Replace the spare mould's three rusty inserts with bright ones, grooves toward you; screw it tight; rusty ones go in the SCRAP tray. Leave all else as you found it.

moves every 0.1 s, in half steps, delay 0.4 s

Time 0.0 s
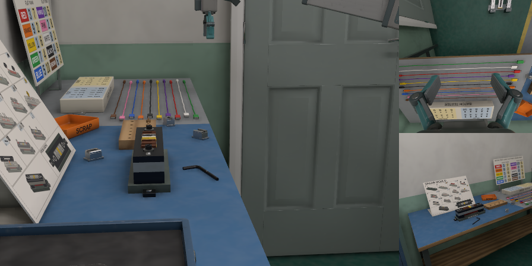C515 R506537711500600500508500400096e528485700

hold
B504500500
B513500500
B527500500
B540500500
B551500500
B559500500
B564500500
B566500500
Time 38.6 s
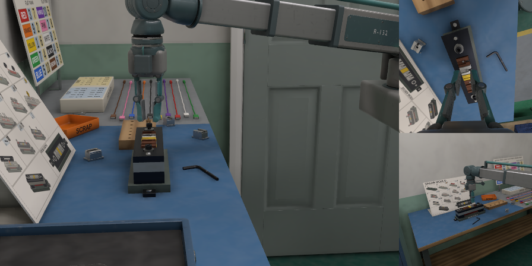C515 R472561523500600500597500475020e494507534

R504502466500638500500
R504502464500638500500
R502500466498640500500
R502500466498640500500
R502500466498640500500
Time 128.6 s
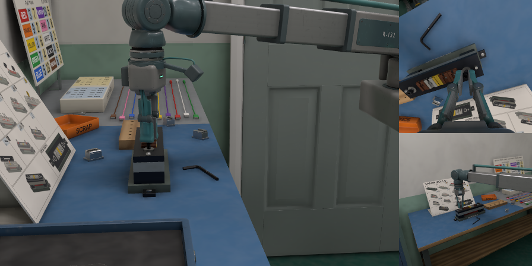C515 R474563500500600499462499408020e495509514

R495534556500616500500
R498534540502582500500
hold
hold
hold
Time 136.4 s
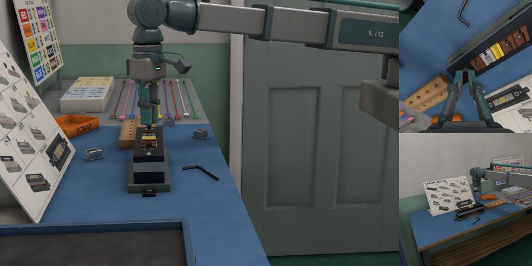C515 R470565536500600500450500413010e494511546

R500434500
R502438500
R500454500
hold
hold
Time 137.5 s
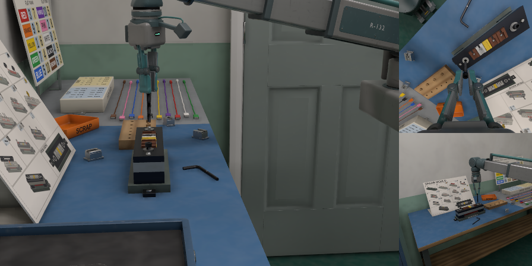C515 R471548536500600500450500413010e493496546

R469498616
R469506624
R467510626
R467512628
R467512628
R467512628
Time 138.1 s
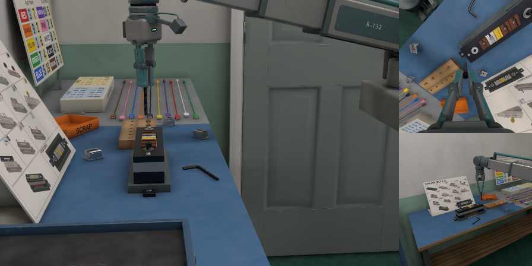C515 R467547549500600500450500413010e491495557

R467510628
R467510628
R467512628
R467516624
R469524616
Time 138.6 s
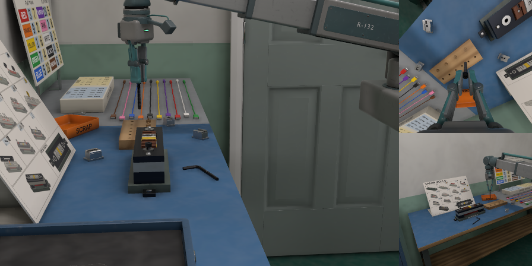C515 R461549574500600500450500413010e485497579

R477540589
R485554557
R492546528
R497528510
hold
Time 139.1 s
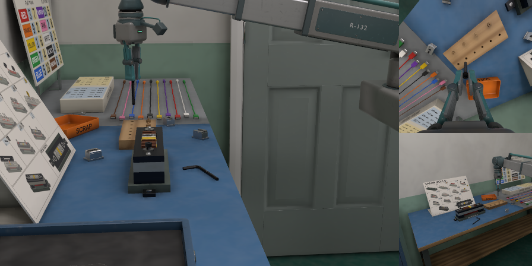C515 R454552600500600500450500413010e479499601

hold
hold
R500500500
R500508500
R498522500
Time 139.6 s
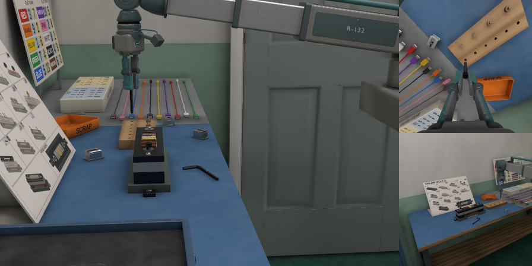C515 R452559607500600500450500413010e477506607

R498532500
R498532500
R500526500
R500520500
R500514500
R500510500
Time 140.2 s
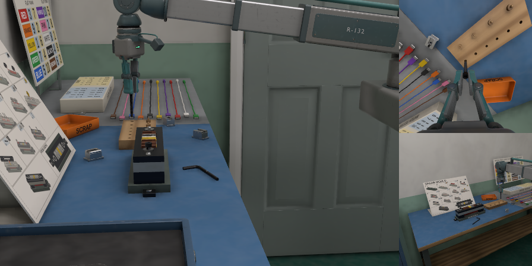C515 R452563607500600500450500413010e477509607

hold
hold
hold
R500510500
R500520500
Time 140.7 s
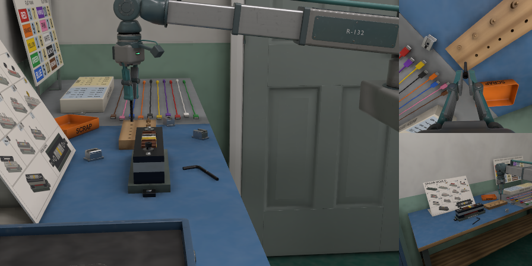C515 R452566607500600500450500413010e477512607

R500522500
R500518500
R500510500
R500506500
hold
hold
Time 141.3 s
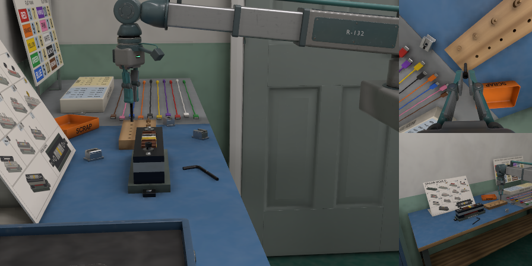C515 R452568607500600500450500413010e477514607

hold
R500502500
R500504500
R500506500
R500508500
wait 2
R500508500500500500511
hold
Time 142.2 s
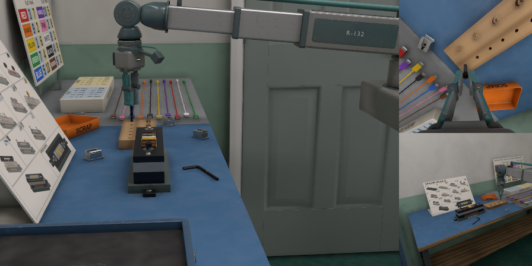C515 R452570607500600500450500413010e477515607

hold
hold
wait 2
R502494492500502500500
R505472474500504500500
R511460445500510500500
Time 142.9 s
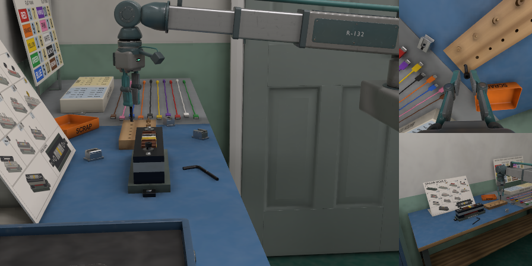C515 R452570607499600500450500413021e477515607

R519464409500516500497
R525480381500520498497
R526490365500522500500
R528492361500524500500
R528494359500524500500
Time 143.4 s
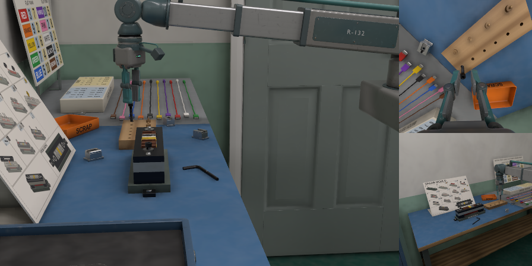C515 R453566602499600500447500415022e478513604

R528494359498524500500
R528494359498524500500
R528494361498524500500
R530494361500524500500
R528494361500524500500
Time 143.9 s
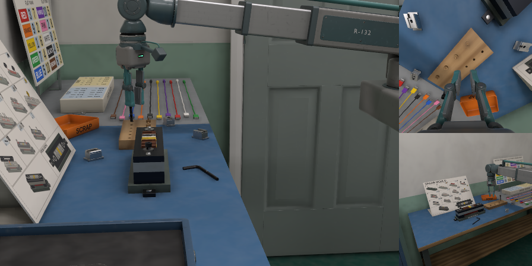C515 R458564575500600501435500424019e483510582

R528494359500524500500
R528494359498524500500
R528494359498522500500
R528494361498522500500
R528494361498522500500
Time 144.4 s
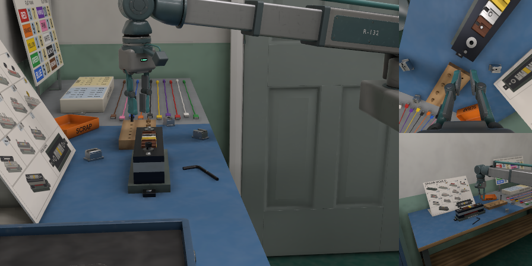C515 R464563547499600501423500436019e487509557

R528494361500524500500
R528494361500524498500
R525504375500522498500
R519524403498516500500
R514536437498510500500
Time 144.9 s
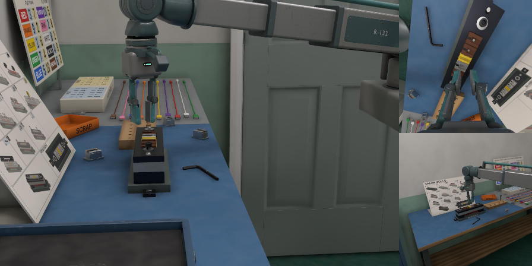C515 R469561519499600500414500450019e491508533

R508536468
R503524486
R500514496500502500500
hold
R500502500
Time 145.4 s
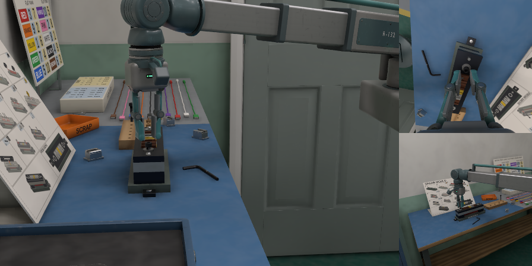C515 R474565498500600500408500461019e494511511

hold
R500500502500500500481
hold
R500500500
hold
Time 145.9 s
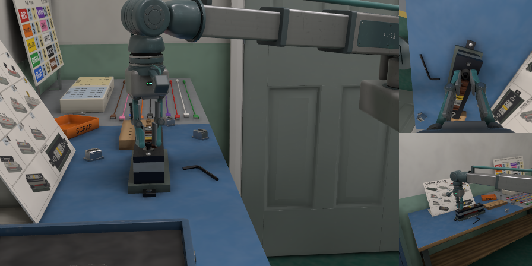C515 R474567497500600500408500462019e495512511

hold
hold
hold
hold
hold
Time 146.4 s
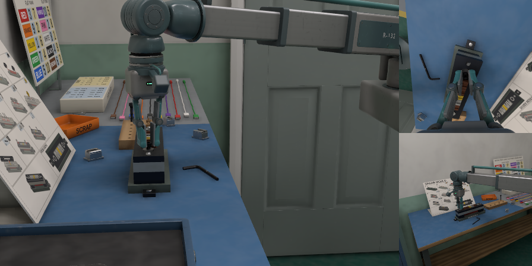C515 R473567497500600500408500462012e494512511

hold
hold
R502496500
R502494500
hold
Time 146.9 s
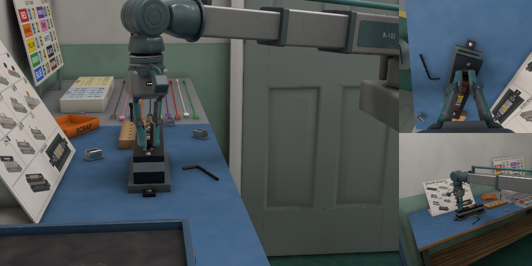C515 R473567497500600500408500462012e494512511

hold
R502494500500460500500
R500494500500422500500
R500500500500390500500
R498500500500378500500
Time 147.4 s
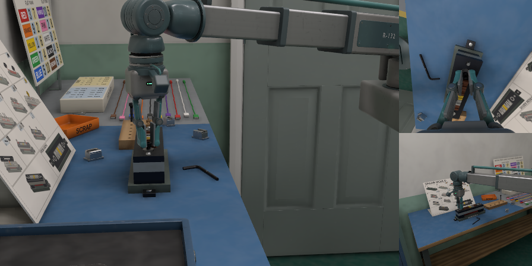C515 R474567497500600500408500462012e495512511

R500500500500376500500
R500500500500380500500
R500500500500414500500
R500500500500450500500
hold
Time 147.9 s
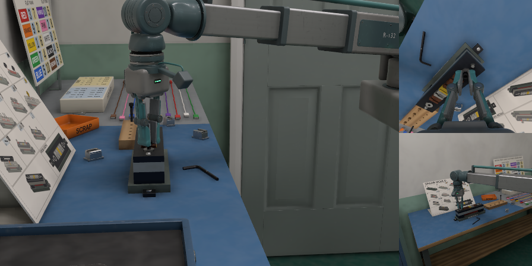C515 R474566497500600500444500417012e495512511

hold
hold
hold
R500492500
R500480500
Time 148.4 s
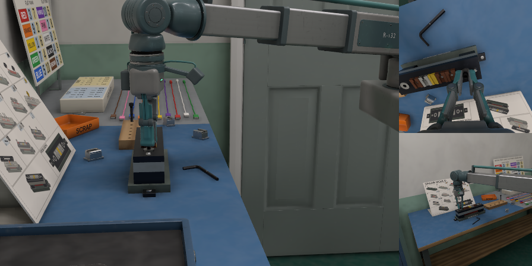C515 R474566497500600500487500401012e495512511

R500462500
R500448500
R500438500
R500434500
R500434500
R500436500
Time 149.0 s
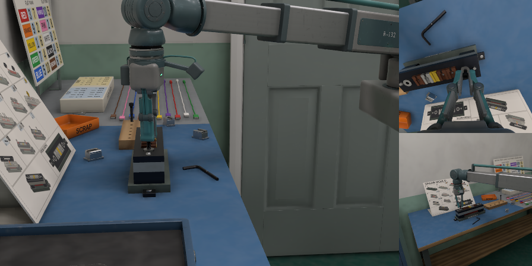C515 R474562497500600500487500401012e495508511

R500456500
hold
R500492500
hold
hold
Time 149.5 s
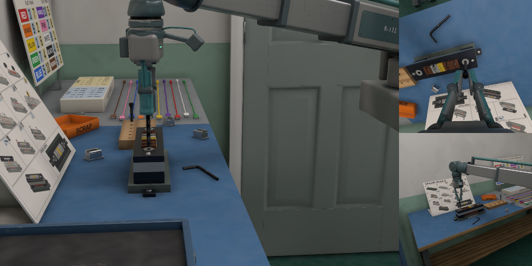C515 R474549497500600500487500401012e494497511

R495484526500504500500
R489472553500506500500
R481474587500510500500
R478488609500512500500
R475502621500514500500
R473508629500514500500
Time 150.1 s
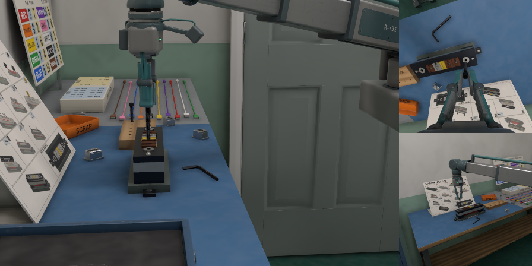C515 R473546500500600500486500401012e494494513

R473508631500514500500
R473508631500514500500
R473508629502516500500
R473510629502516500500
R473510629502516500500
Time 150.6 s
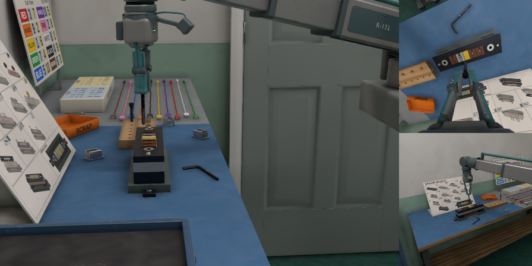C515 R469545521500600500478500402012e491493530

R475510629500514500500
R475510631500514500500
R475510631500514500500
R473510631502514500500
R473510629502516500500
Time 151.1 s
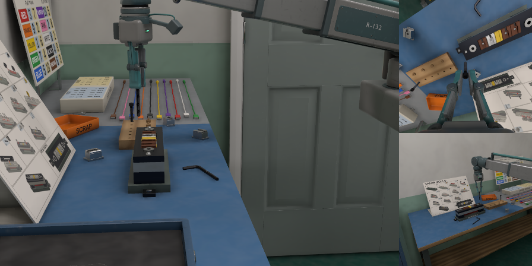C515 R463547547500600500468500405012e487495553

R473508629502516500500
R473510627500514500500
R473516623500514500500
R476526613500512500500
R483544585500510500500
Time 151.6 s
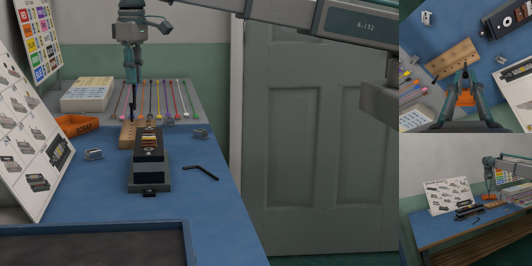C515 R458549573500600500458500409012e483497576

R489556553
R495548526
hold
hold
hold
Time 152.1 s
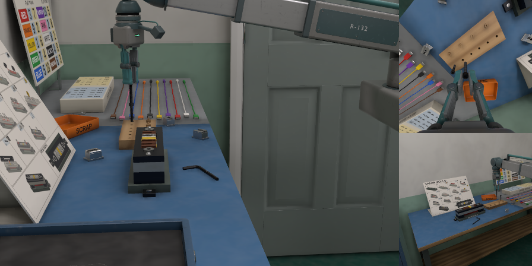C515 R453554596500600499451500413012e478500596

hold
R500514500
R500528500
R500534500
R500530500
R500524500
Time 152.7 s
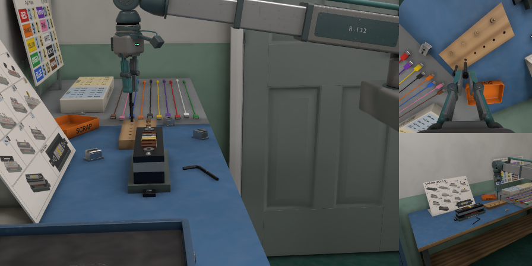C515 R453559598500600500450500413012e478506599

R500518500
R500512500
hold
hold
hold
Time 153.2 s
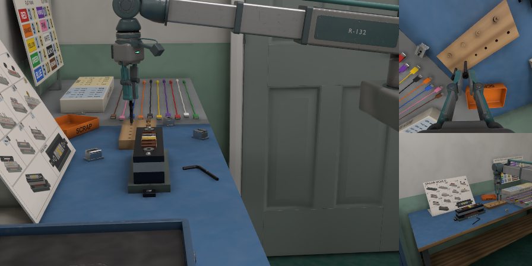C515 R453565598500600500450500413012e478510599

R500512500
R500520500
R500524500
R500520500
hold
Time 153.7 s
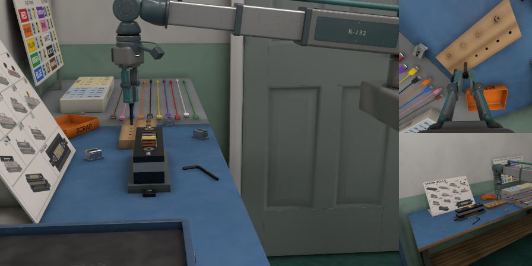C515 R453566598500600500450500413012e478512599

hold
hold
hold
R500500500500500500510
hold
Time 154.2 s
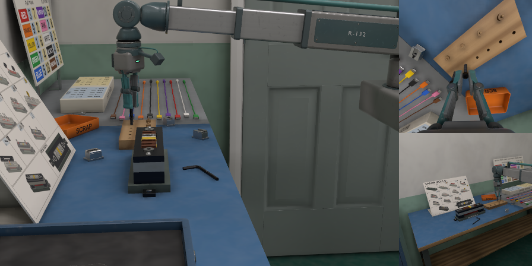C515 R453570598500600500450500413012e478515599

hold
hold
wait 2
R503488488500504500540
R508468470500510500540
R516458437500522500540
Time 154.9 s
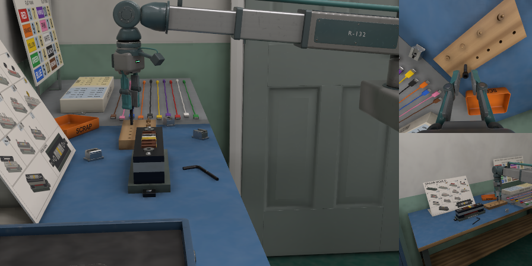C515 R453570598500600500450500413022e478515599

R524470401502534500537
R529486373502544500500
R534498358500548500500
R536500352500550500500
R536502352498552500500
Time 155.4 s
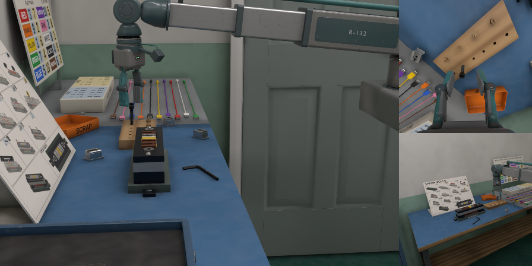C515 R454565592500600500444500417059e479511592

R536502350500552500500
R536504352498552500500
R536504352500552500500
R536502352498552500500
R536502350500550500500
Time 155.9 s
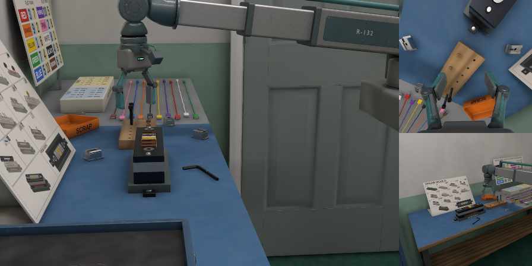C515 R461565564500600500420500440076e486511567

R536502350498550500500
R531514368498546500500
R524534399498536500500
R516546437500522500500
R508544468
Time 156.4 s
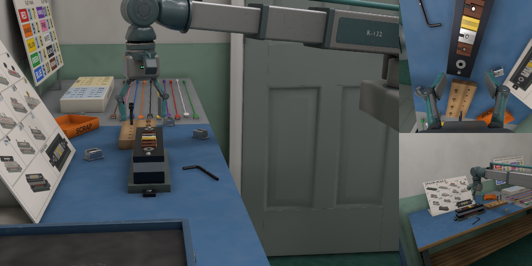C515 R467565537500600500405500469076e490511546

R503530488500504500500
hold
R500506500
hold
R500502500500500500460
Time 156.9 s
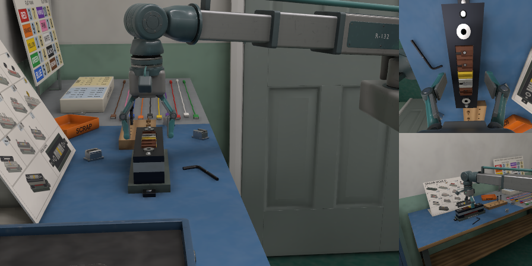C515 R472571517500600501400500491076e494516529

R500500500500500500460
R500500500500500500460
R500500500500500500460
R500500500500500500460
R500500500500500500490
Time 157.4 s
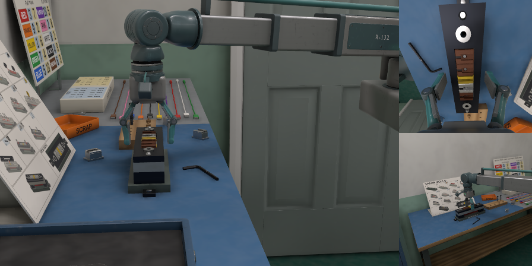C515 R472573517500600500400500492075e494518528

R500500500500500500490
R500500500500500500490
hold
hold
hold
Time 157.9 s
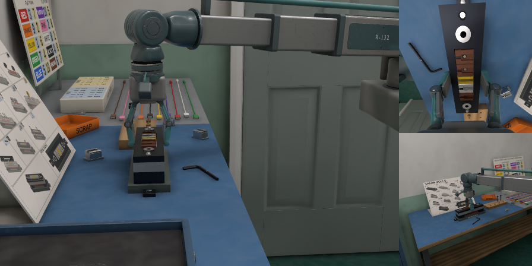C515 R472573517500600500400500492058e494518528

hold
R500496500
R500490500
R500484500
R500480500
R502480500
hold
R502486500
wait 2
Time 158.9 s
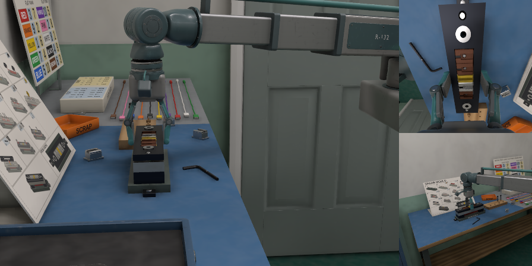C515 R472572517500600500400500492057e494517528

hold
hold
R500480500
R502466498
R504450494
R511444485
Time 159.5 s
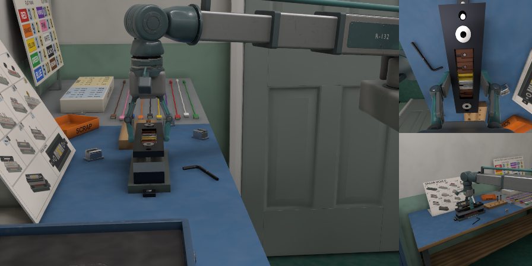C515 R472571517500600500400500492057e494516528

R522456463
R535470442
R544488424
R549496417
R551502413
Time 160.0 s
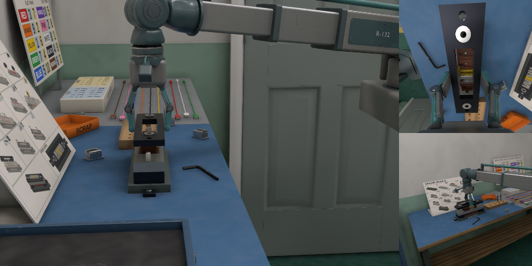C515 R473563515500600500400500492057e495509526

R551502411
R551502413
R551502413
R553502413498500500500
R551504413
